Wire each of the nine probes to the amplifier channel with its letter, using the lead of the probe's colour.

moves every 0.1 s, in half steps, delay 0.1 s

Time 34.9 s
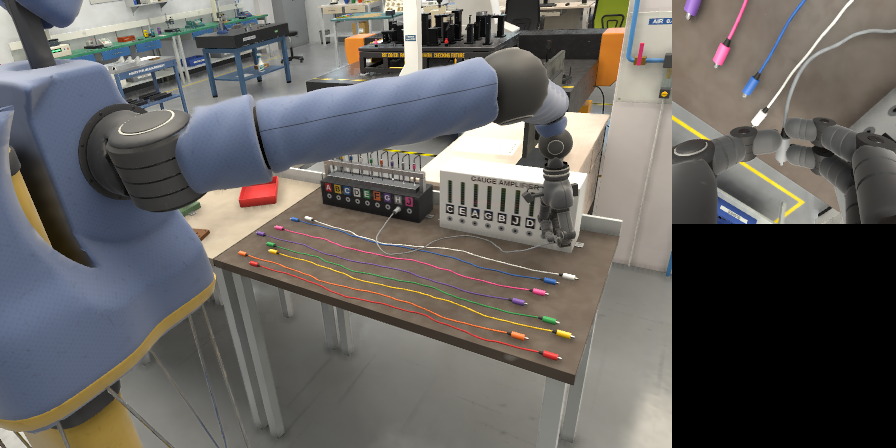C528 R627676524509599489496512599003t500486659i515510659m485513661e562551449

R481494511506464501500e500490490
R484494513504464501500e500494490
R484492513504464501500e500496490
R483494511504462501500
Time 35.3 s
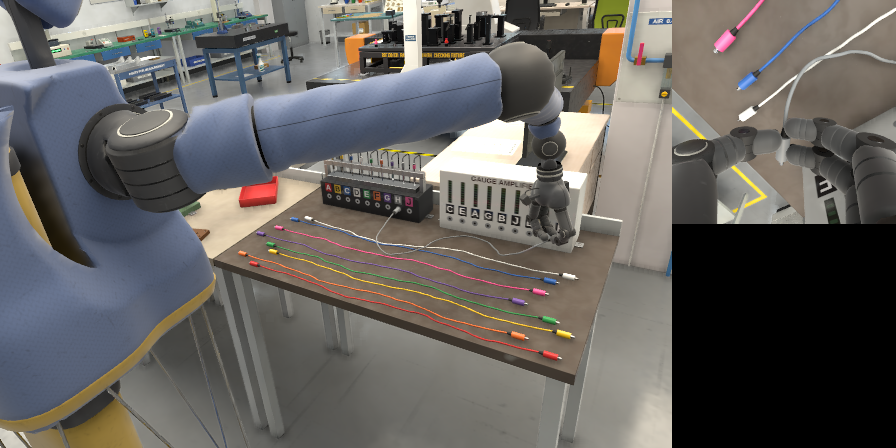C528 R624676527511599495469508595003t500486659i515510660m485513661e563548444

R483496511504462501500
R484494513506462501500e502510488
R482494513506464501500e503522483
R483496511504464501500e502518490
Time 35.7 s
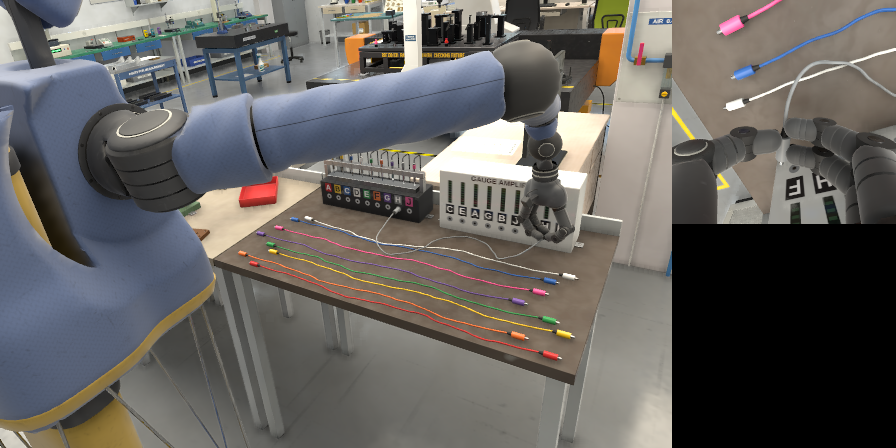C528 R621676529510599501444505583003t500486659i515510660m485513661e563548440

R486496512504462501500e501510496
R488502516505462503500
R495516519505466503500
R504532524502470502500
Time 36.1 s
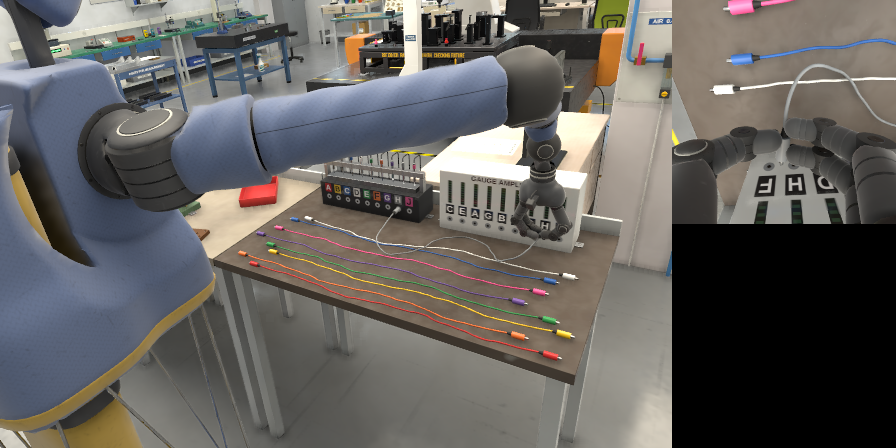C528 R620677533507600506424501565003t500486659i515510659m485513661e563549439

R510540525502474502500
R512536522502482502500
R506522511502490500500
hold
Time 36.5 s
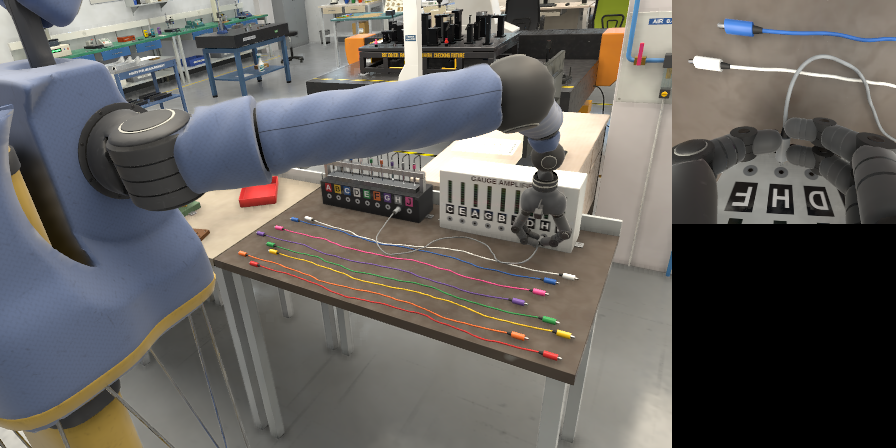C528 R622686537504600508416499554003t500486659i515510659m485513661e563554446

hold
hold
hold
R504502510496500501500
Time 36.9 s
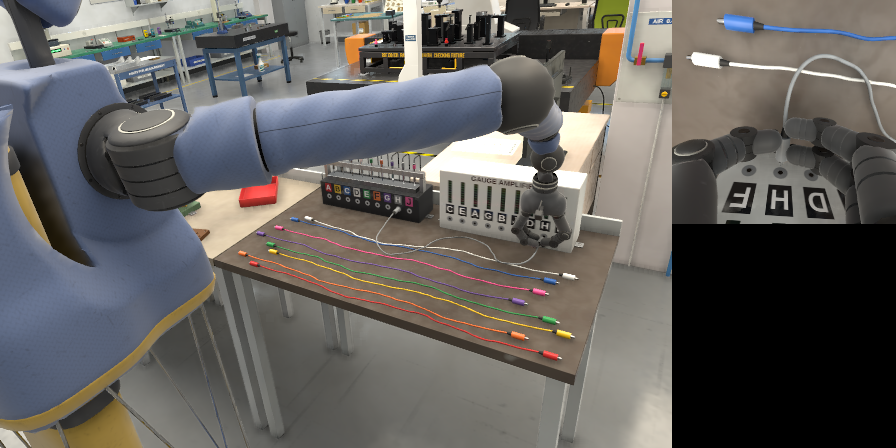C528 R622685537505600508416500553003t500486659i515510659m485513661e563554446

R509508519492500503500
R512508524492500503500e493534570
R509504519494502503500
R506500513
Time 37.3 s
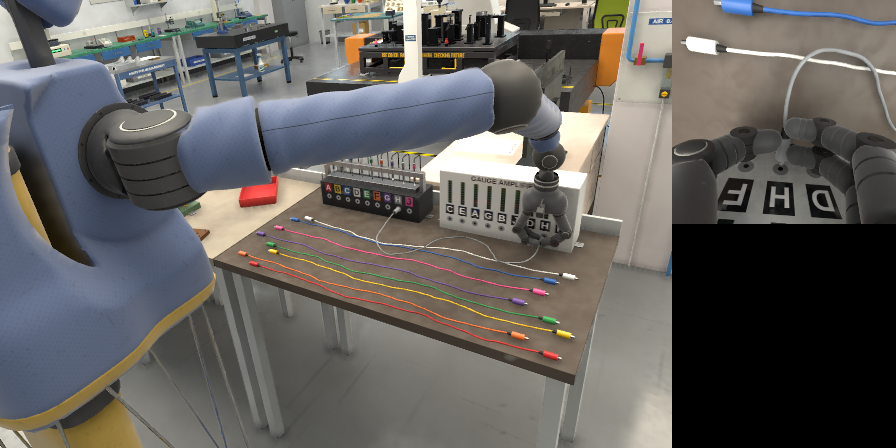C528 R625688541502600504416500554003t500486659i515510659m485513661e561558456

R504496510
R504494510
R506494513
R509494517
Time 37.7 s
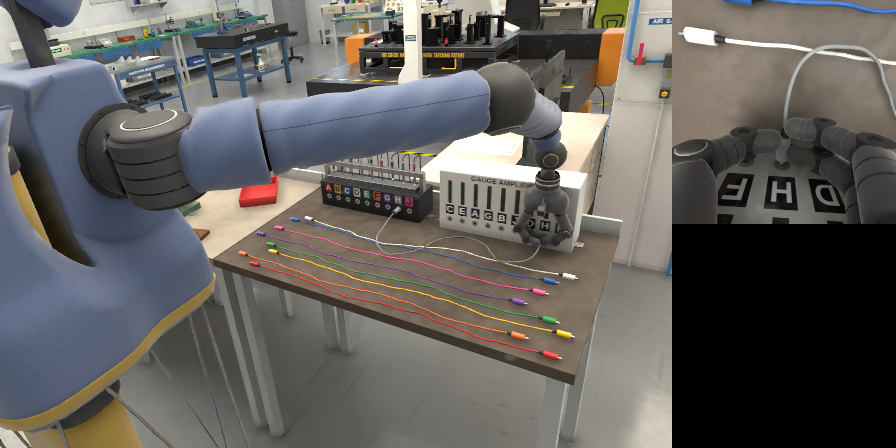C528 R626687543502600503416500554003t500486659i515510660m485513661e561558460

R509496517
R506496515
hold
R505496509
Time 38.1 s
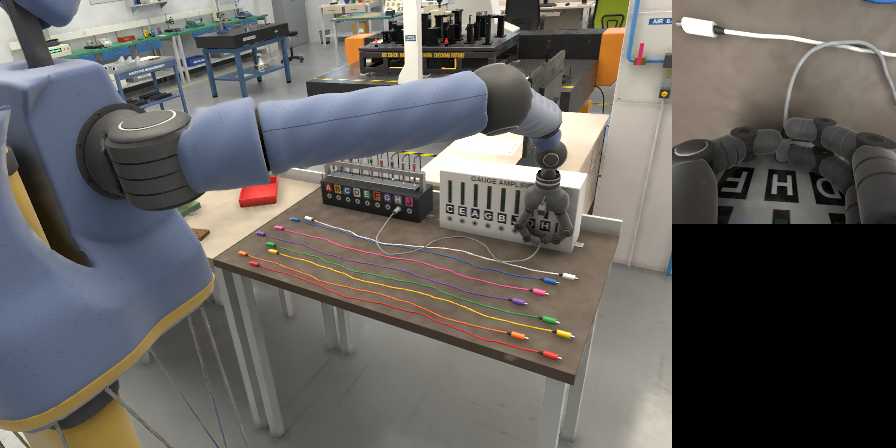C528 R626687544503600504416500554003t500487659i515510660m485513661e560559461

hold
R504496510
R501496506
R498496500t500524481
R496494501t500518487i500487492m500483490
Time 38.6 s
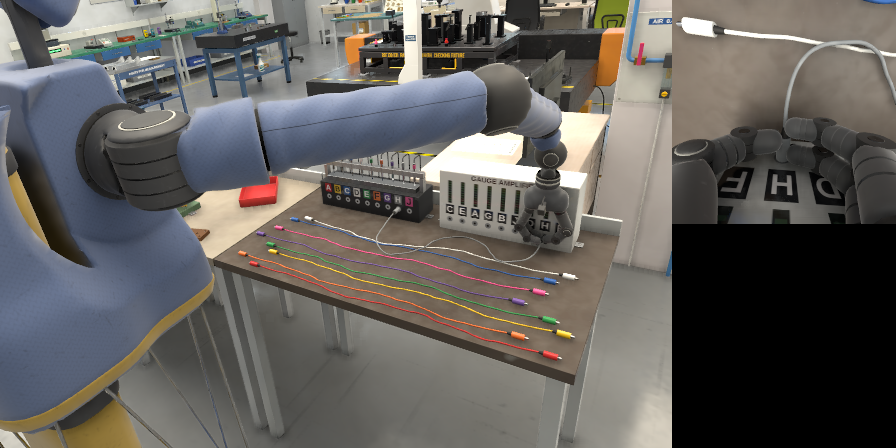C528 R626687544503600504416500554003t500486659i515510660m485513661e561559460

R496494501t500506495i500498497m500495496
Rt500496499i500506500m500503499
Rt500495499i500508500m500504499
Rt500495500i500508501m500504500
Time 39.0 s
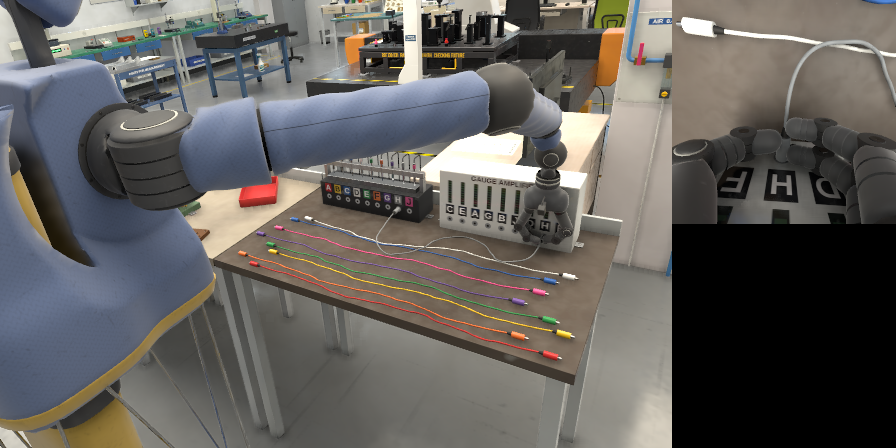C528 R626687544503600504416500554006t500485658i515512659m485514660e561559460

Ri500504501
R498490498t500496500i500504500m500504500
R495472495498502500500t500496500i500503500m500504500
R490452487498506500500
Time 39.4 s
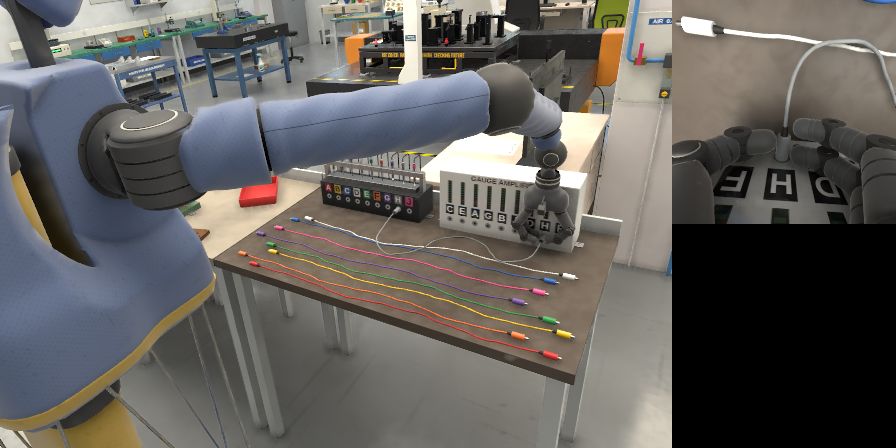C528 R626687544503600504416500554017t500480658i515519660m485519660e561557459

R485436472498520500500
R484436460500532500500
R491458457500538500500
R498486464500540500500
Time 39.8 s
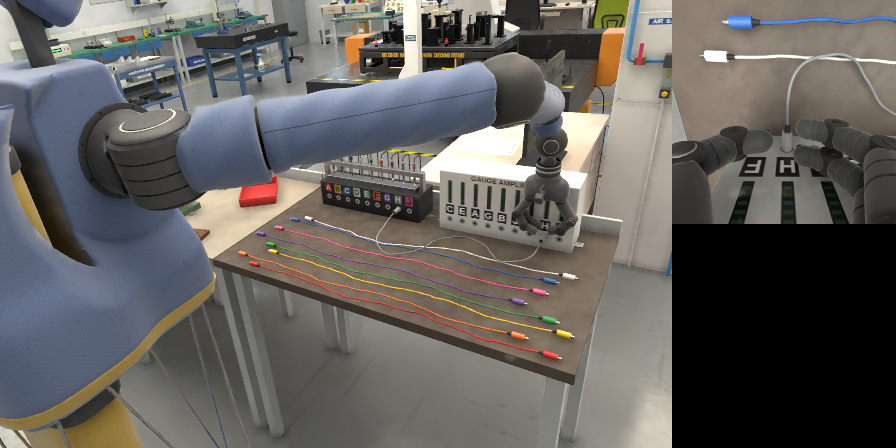C528 R624675538504600504426500568021t500477658i515521660m485521660e563552447

R504504471500540500500
R506506473502540500500e502512486
R504506473502540500500
R504502471500540498500
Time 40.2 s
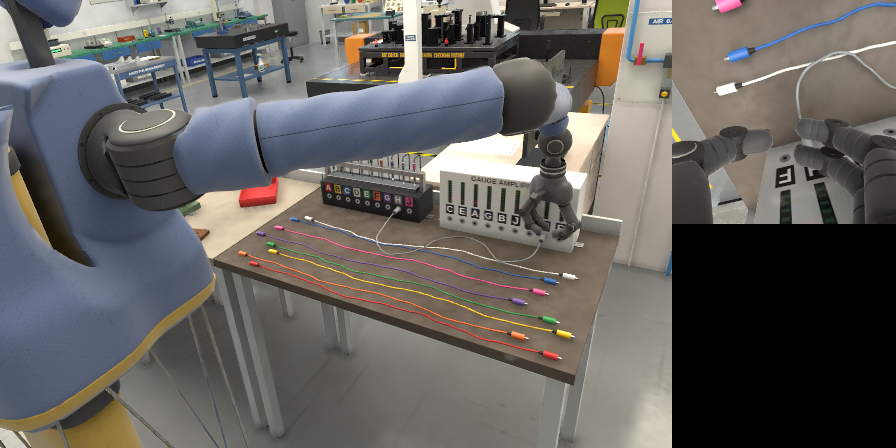C528 R626676532506600503449500586021t500477658i515521660m485521660e563554442

R505504469500542498500
R506504471502540498500
R508504470500540498500
R506504471500540498500
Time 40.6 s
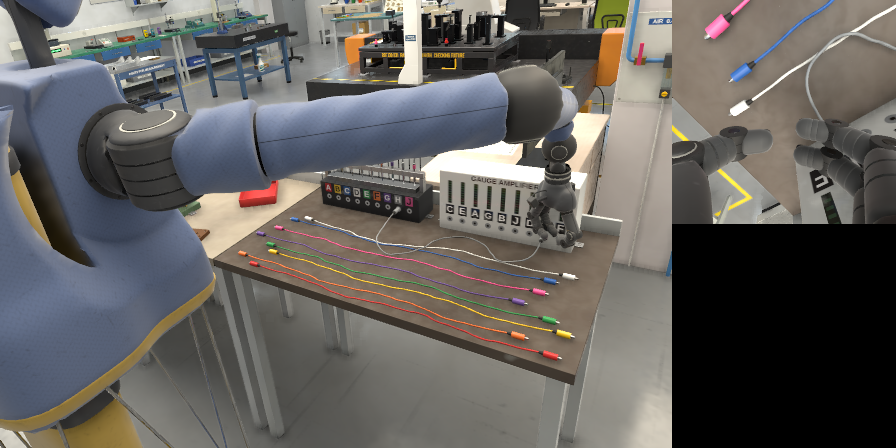C528 R628677525508600502477500597021t500477658i515521660m485521660e564557437

R506506473500540498500
R506506473500540498500
R508504472500540498500e502510502
R508504470500540498500
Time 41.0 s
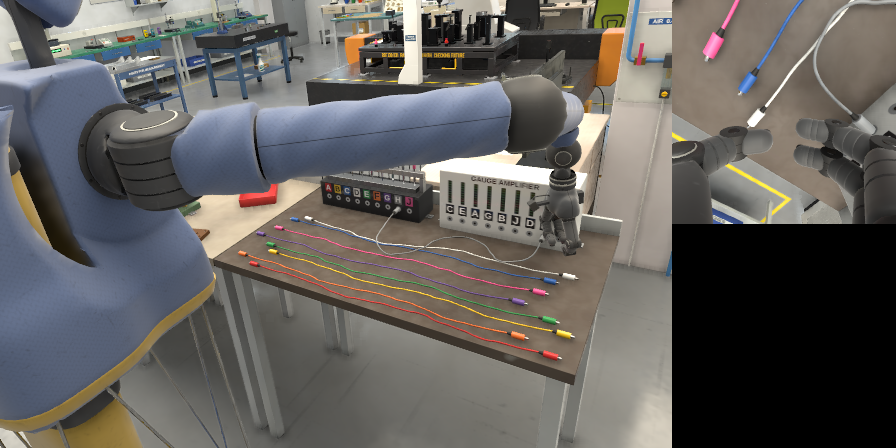C528 R630679520509600499507500600021t500477658i515521660m485521660e564559435

R507504469500540498500
R506504471500540498500
R508504470500540498500
R508504474500538498500
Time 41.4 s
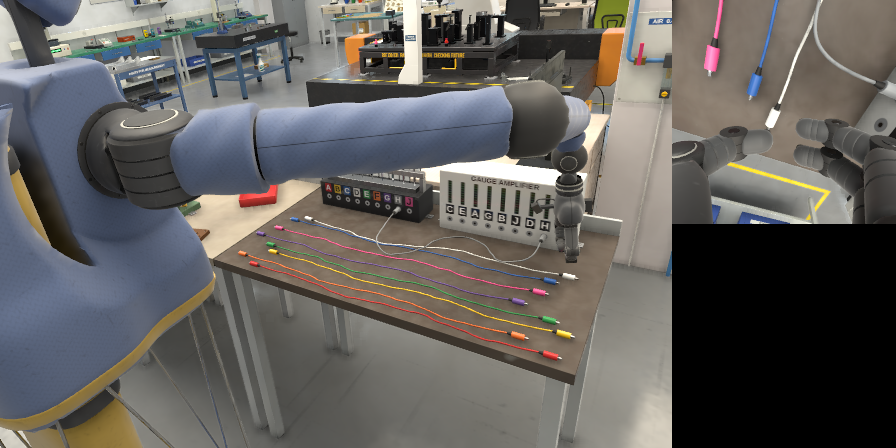C528 R632681513510599496536500593021t500477658i515521660m485521660e564561432

R504504477498532498500
R501500482498524498500
R501498492500512500500
R499496496500504500500
